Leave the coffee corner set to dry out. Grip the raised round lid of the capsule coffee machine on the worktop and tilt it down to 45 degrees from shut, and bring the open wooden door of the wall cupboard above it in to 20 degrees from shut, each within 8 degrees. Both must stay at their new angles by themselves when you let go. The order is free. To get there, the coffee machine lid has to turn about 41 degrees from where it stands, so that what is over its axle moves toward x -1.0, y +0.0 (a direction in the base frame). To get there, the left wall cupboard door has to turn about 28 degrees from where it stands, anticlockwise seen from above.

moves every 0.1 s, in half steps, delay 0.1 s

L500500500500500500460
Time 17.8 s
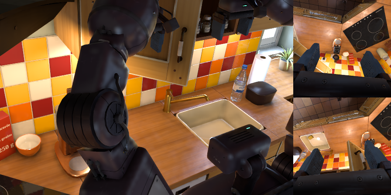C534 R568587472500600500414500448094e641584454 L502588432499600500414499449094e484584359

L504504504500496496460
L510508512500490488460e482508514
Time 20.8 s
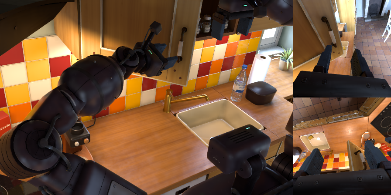C534 R568587472500600500414500448094e641584454 L527607471569512571566532431046e453607362

L510508528498474470500
L508510528496474470500
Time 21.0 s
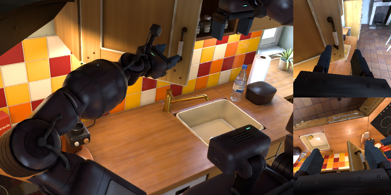C534 R568587472500600500414500448094e641584454 L528607473563505578575523438046e452608364

L508510530496474472500
L508508530494476474500e494512542
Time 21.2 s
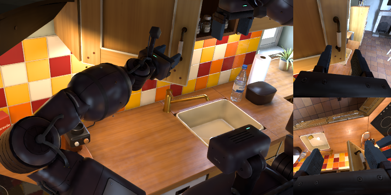C534 R568587473500600500414500448094e641584454 L529608476557502582581516444046e452609366

L508508526494478478500e498508538
L506506520494482482500e504500528
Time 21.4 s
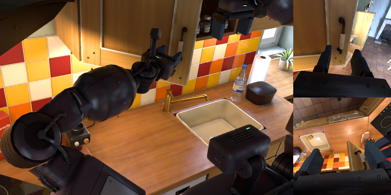C534 R568587473500600500414500448094e641584454 L530609480548498588588505453046e451610373

L504502512496490490500e504498518
Le502498506
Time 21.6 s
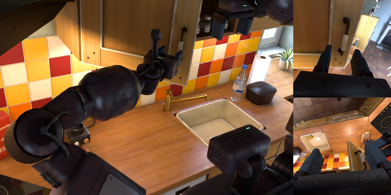C534 R568587473500600500414500448094e641584454 L530610481544498590590500456046e452610375

L500500500
L500500500500500500500
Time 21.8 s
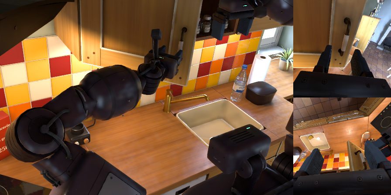C534 R568587472500600500414500448094e641584454 L530610481543498590590500457046e452610375

hold
L510500510
L522500526
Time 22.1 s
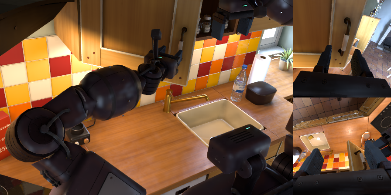C534 R568587472500600500414500448094e641584454 L531610481543498590590500457046e452610376

L530498542
L531498550500500498460
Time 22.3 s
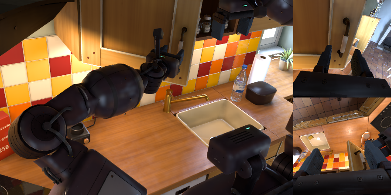C534 R568587472500600500414500448094e641584454 L533610485543498590590500457046e455609381

L527500548500500498460
L520500540500500500460
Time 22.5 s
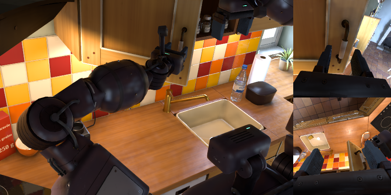C534 R568587473500600500414500448094e641584454 L537609490543498590590499457046e457609387

L512498526500500500460
L504500510500500500473
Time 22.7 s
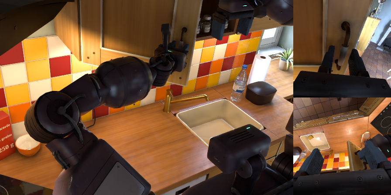C534 R568587473500600500414500448094e641584454 L539609494544498590590500456020e459608390

L500500500
hold
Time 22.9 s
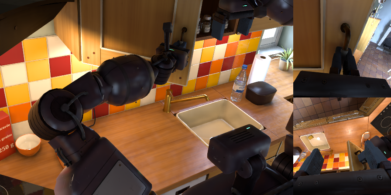C534 R568587472500600500414500448094e641584454 L539609495544498590590500456008e459608390

hold
hold
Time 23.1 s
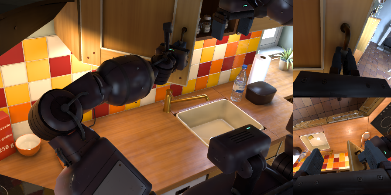C534 R568587472500600500414500448094e641584454 L539609495544498590590500456008e459608390

L504500516500496500500
L508500534500490500500
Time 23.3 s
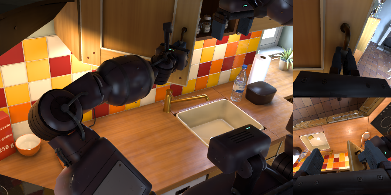C534 R568587472500600500414500448094e641584454 L539609495544498590590500456008e459608390

L515500556500482500500
L517500576500476498500
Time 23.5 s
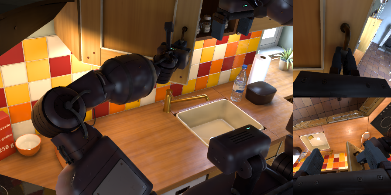C534 R568587472500600500414500448094e641584454 L541609499539498592592500461008e464606396

L515500592500472498500
L511500600500470498500
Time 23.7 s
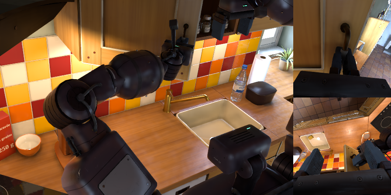C534 R568587472500600500414500448094e641584454 L543609508530498595595500470008e471605403

L505500602500468498500
L499500600500470498500
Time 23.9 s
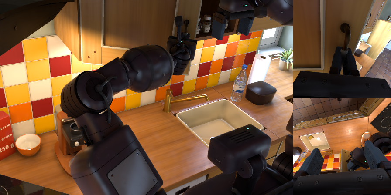C534 R568587472500600500414500448094e641584454 L544609516521498598598500479008e475604407

L495500588500472498500
L491500572500476498500
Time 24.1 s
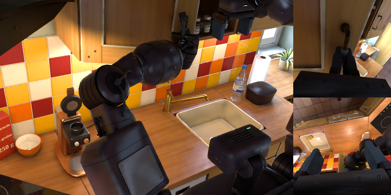C534 R568587473500600500414500448094e641584454 L545609530507498600600500493008e488604418

L491500550500484498500
L492500530500490498538
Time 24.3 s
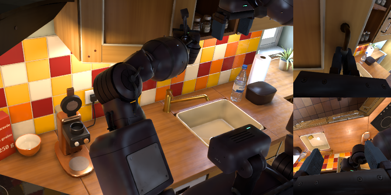C534 R568587473500600500414500448094e641584454 L544609536501498600600500499008e492605420

L494500512
hold
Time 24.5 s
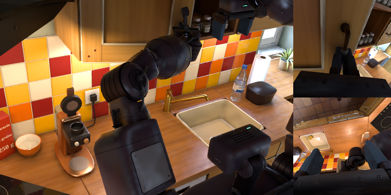C534 R568587473500600500414500448094e641584454 L544609540496498600600500504008e495606423

hold
L498500500
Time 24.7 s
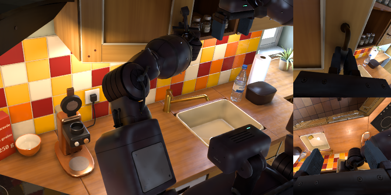C534 R568587472500600500414500448094e641584454 L544609540496498600600500504025e495606423

hold
hold
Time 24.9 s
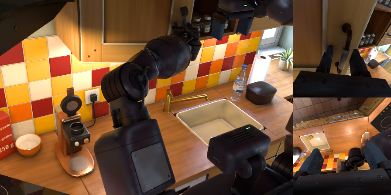C534 R568587472500600500414500448094e641584454 L543609540496498600600500504046e495606423

hold
hold
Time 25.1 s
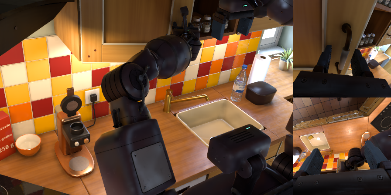C534 R568587473500600500414500448094e641584454 L544609540496498600600500504046e495606423

hold
hold
L504520480498502500526
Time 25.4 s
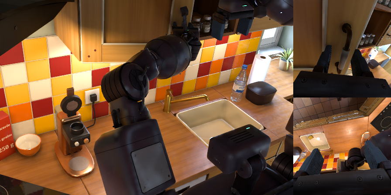C534 R568587472500600500414500448094e641584454 L543609540496498600600499504046e495606423

L502544460
L485566450496502498500
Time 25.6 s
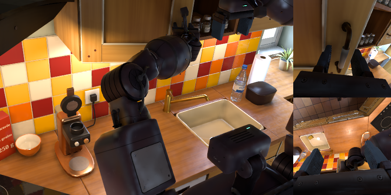C534 R568587473500600500414500448094e641584454 L544611538497499600600500503046e494606422

L463580452494502496500e442512479
L442584465492500498500
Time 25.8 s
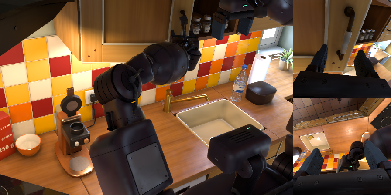C534 R568587472500600500414500448094e641584454 L542620531498500600600499502072e485607419

L426582477492496498500
L414576487494492498500
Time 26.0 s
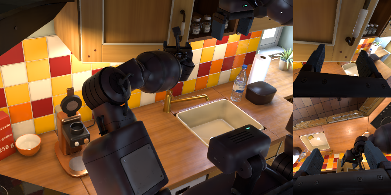C534 R568587472500600500414500448094e641584454 L535629528497503600600498503072e478610417

L408572493494490498500
L404568499494488498500
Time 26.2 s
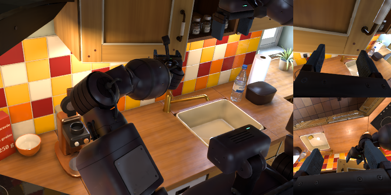C534 R568587472500600500414500448094e641584454 L525637527494505600600497506072e472614416

L402564503494488498500
L402562505494488500500
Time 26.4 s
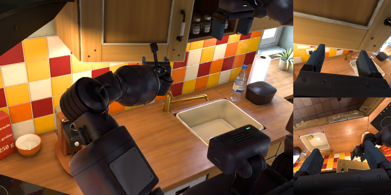C534 R568587472500600500414500448094e641584454 L515644527490507599599497510072e466618415

L400562505496486500500e462530488
L400560505496484500500
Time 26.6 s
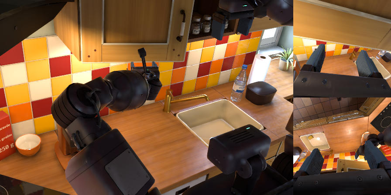C534 R568587472500600500414500448094e641584454 L507649527487509599599497514072e464620414

L400558505496484500500
L398558503496482500500
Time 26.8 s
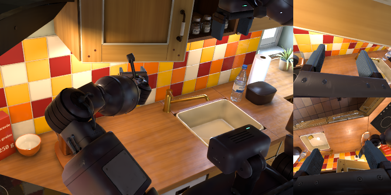C534 R568587472500600500414500448094e641584454 L493657528479511597598497521072e458625413

L398560503496482500500
L400560503496482500500
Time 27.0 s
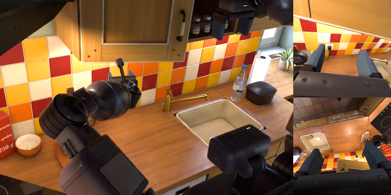C534 R568587472500600500414500448094e641584454 L485662528475512596597497526072e457627412

L400560503496480500500
L400558501496480500500
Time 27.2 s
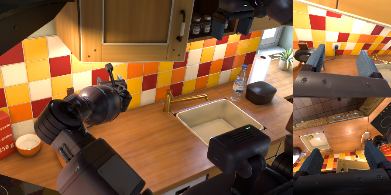C534 R568587472500600500414500448094e641584454 L474668529468513594595498532072e453632412

L400558501498480502500e484534502
L400558501498480502500
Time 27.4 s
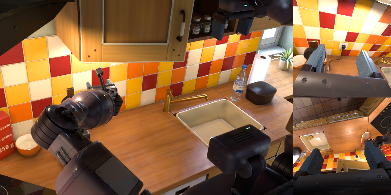C534 R568587473500600500414500448094e641584454 L460676529460515590591498541072e450638412

L406554503498482502500
L424542505500486502500
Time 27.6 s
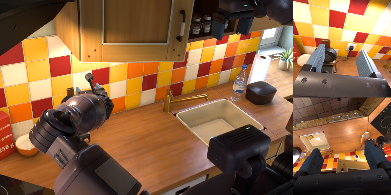C534 R568587472500600500414500448094e641584454 L450682529453515587588499547072e449642413

L446528505500490502500
L472514502500494502500
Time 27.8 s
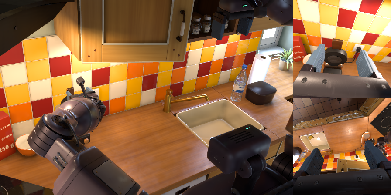C534 R568587473500600500414500448094e641584454 L442686530449514585586500552072e448645413

hold
hold
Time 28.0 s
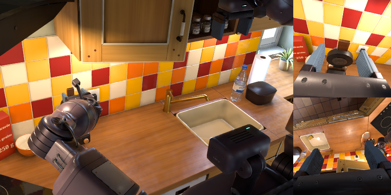C534 R568587473500600500414500448094e641584454 L440687530448514584585500553072e448646414

hold
L490502520
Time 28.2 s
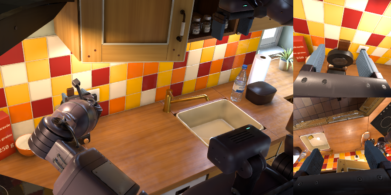C534 R568587472500600500414500448094e641584454 L440687530447514584585500553072e448646414

L480502540
L475506550500502498500
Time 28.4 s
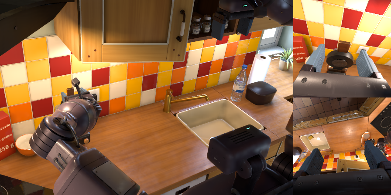C534 R568587472500600500414500448094e641584454 L438688534447514584585500553072e450648417

L475506550500502498460
L474506542500500500460
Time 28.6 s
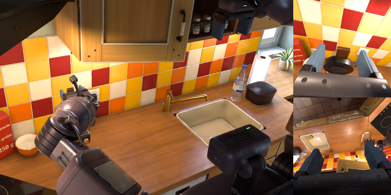C534 R568587473500600500414500448094e641584454 L435688540448515584585500552072e452651420

L478504532500500500460
L488504518
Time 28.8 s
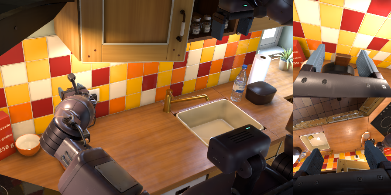C534 R568587472500600500414500448094e641584454 L433689543448514584585500553068e453652422

L498502506500500500460
L500500500500500500460
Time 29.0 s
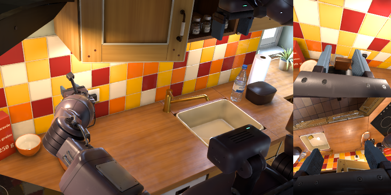C534 R568587473500600500414500448094e641584454 L432689545448515584585500552033e454654424

L498500498500500500467
hold
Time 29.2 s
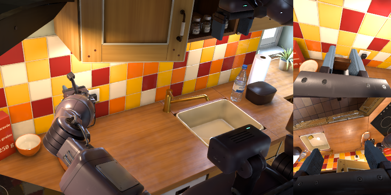C534 R568587473500600500414500448094e641584454 L432689545448515584585500552032e454654424

hold
L498498494504500502500
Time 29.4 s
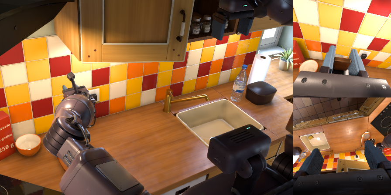C534 R568587473500600500414500448094e641584454 L432689545448515584585500552032e454654424

L502498488508500506500e492502492
L506498482514500508500e488504488
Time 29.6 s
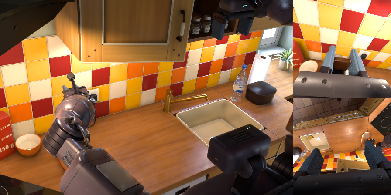C534 R568587472500600500414500448094e641584454 L433689544448511585585500552032e453654423

L508500476518500512500
L512502472522498514500
